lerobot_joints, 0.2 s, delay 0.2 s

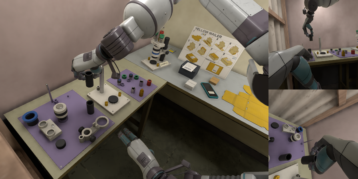R joints 145 30 -124 114 53 -65 60, 757 -79 217, 24 -44 -87, 88 47 0, 27, tips 22 35 153, 34 81 154, 9 82 154. L joints 1 12 -12 141 29 -42 9, 458 18 31, 32 -60 -73, -89 9 -46, 119, tips 21 14 152, 30 -130 154, 6 -130 154. Torso joints 420. Base. Camera 402 366 636, 22 -72 -65, -91 -39 13
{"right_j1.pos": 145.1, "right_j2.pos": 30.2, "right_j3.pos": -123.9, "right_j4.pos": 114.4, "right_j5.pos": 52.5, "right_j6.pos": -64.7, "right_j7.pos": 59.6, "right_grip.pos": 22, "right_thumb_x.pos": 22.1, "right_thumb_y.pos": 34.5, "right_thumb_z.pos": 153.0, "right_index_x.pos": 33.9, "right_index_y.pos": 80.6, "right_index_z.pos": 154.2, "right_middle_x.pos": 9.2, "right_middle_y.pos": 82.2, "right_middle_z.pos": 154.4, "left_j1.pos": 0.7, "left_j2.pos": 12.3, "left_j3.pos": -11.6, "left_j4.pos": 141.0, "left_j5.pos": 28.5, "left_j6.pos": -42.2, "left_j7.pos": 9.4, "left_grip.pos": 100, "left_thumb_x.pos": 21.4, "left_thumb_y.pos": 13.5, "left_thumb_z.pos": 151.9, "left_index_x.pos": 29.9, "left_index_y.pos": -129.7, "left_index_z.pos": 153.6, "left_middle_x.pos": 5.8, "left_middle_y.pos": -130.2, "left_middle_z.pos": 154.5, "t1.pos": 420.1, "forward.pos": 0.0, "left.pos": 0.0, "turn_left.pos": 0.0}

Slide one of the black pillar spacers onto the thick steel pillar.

{"right_j1.pos": 147.5, "right_j2.pos": 38.6, "right_j3.pos": -120.8, "right_j4.pos": 114.4, "right_j5.pos": 57.0, "right_j6.pos": -70.0, "right_j7.pos": 53.9, "right_grip.pos": 10, "right_thumb_x.pos": 23.3, "right_thumb_y.pos": 54.5, "right_thumb_z.pos": 147.0, "right_index_x.pos": 32.5, "right_index_y.pos": 72.7, "right_index_z.pos": 152.2, "right_middle_x.pos": 8.4, "right_middle_y.pos": 71.9, "right_middle_z.pos": 150.5, "left_j1.pos": 0.7, "left_j2.pos": 12.3, "left_j3.pos": -11.6, "left_j4.pos": 141.0, "left_j5.pos": 28.5, "left_j6.pos": -42.2, "left_j7.pos": 9.4, "left_grip.pos": 100, "left_thumb_x.pos": 21.3, "left_thumb_y.pos": 13.5, "left_thumb_z.pos": 151.9, "left_index_x.pos": 30.0, "left_index_y.pos": -129.6, "left_index_z.pos": 153.6, "left_middle_x.pos": 5.8, "left_middle_y.pos": -130.1, "left_middle_z.pos": 154.5, "t1.pos": 420.2, "forward.pos": 0.1, "left.pos": 0.1, "turn_left.pos": 0.0}
